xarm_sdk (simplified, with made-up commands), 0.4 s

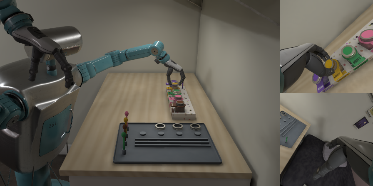R 445 -314 360, 0 0 -100, 100 0 0, 96, tips 15 -12 123, 21 106 124, 4 106 125. L 596 544 95, 2 1 -100, -95 -31 -2, 37, tips 15 -20 125, 24 -71 125, 6 -73 125. Base. Camera 880 -840 566, -32 88 -36, 94 34 0
right.set_servo_cartesian([444.5, -313.7, 360.0, 180.0, 0.0, 90.0])
right.set_gripper_position(850)
right.move_thumb(15.0, -12.0, 123.1)
right.move_index(21.2, 105.6, 124.3)
right.move_middle(4.1, 106.3, 125.3)
left.set_servo_cartesian([595.6, 544.5, 94.8, -179.0, 0.2, -71.7])
left.set_gripper_position(329)
left.move_thumb(15.0, -19.8, 124.8)
left.move_index(24.2, -71.4, 124.8)
left.move_middle(6.4, -72.5, 125.2)
base.move(0.0, 0.0, 0.0)

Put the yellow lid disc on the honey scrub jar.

left.set_servo_cartesian([596.0, 544.3, 91.7, -179.2, 0.7, -71.9])
left.set_gripper_position(309)
left.move_thumb(15.1, -20.7, 124.5)
left.move_index(24.1, -70.8, 124.7)
left.move_middle(6.4, -72.6, 125.7)
base.move(0.0, -0.1, 0.0)
